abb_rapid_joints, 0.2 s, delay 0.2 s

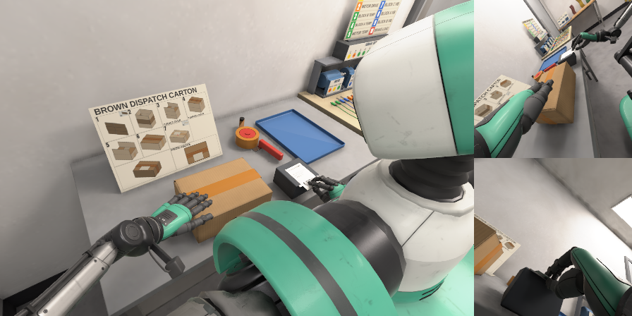R joints -49 15 2 111 17 55 -4, 300 -266 78, 97 1 -25, 25 0 97, 0, tips 15 40 124, 25 51 126, 7 52 125, -10 40 63, -21 39 57. L joints 32 100 -56 136 120 -23 -58, 324 204 132, 11 -19 -98, -42 88 -21, 30, tips 56 -104 74, 27 -143 97, 4 -154 102, -18 -145 97, -40 -123 85. Torso joints 280. Base. Camera 0 312 692, 59 -46 -66, -56 -83 7
T_ROB_R: MoveAbsJ [-48.5,15.2,1.7,110.9,16.7,55.3,-3.8], vmax, fine, tool0;
T_ROB_R: g_MoveTo 0.0;
T_ROB_R: Set_thumb [15.2,40.4,123.9];
T_ROB_R: Set_index [24.6,51.4,125.8];
T_ROB_R: Set_middle [6.7,51.8,124.8];
T_ROB_R: Set_ring [-10.0,39.8,63.0];
T_ROB_R: Set_little [-21.0,39.4,56.9];
T_ROB_L: MoveAbsJ [32.3,100.2,-56.1,135.8,120.2,-22.6,-58.1], vmax, fine, tool0;
T_ROB_L: g_MoveTo 29.8;
T_ROB_L: Set_thumb [55.6,-103.6,74.4];
T_ROB_L: Set_index [26.8,-143.3,97.2];
T_ROB_L: Set_middle [4.4,-153.6,101.9];
T_ROB_L: Set_ring [-17.9,-145.2,97.1];
T_ROB_L: Set_little [-40.2,-122.6,84.7];
Set_torso [279.6];
Set_base [0.0,0.0,0.0];

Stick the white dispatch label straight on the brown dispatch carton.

T_ROB_R: MoveAbsJ [-55.5,15.1,4.6,121.8,17.8,49.8,-4.5], vmax, fine, tool0;
T_ROB_R: Set_thumb [17.1,58.5,116.5];
T_ROB_R: Set_index [21.2,40.7,121.1];
T_ROB_R: Set_middle [5.8,43.6,120.6];
T_ROB_R: Set_ring [-10.0,40.3,58.5];
T_ROB_R: Set_little [-20.9,39.9,53.7];
T_ROB_L: g_MoveTo 29.3;
T_ROB_L: Set_thumb [55.6,-103.7,74.3];
T_ROB_L: Set_index [26.8,-142.8,97.6];
T_ROB_L: Set_middle [4.4,-153.1,102.5];
T_ROB_L: Set_ring [-18.0,-145.4,96.3];
T_ROB_L: Set_little [-39.9,-122.8,85.3];
Set_base [0.1,0.0,0.0];
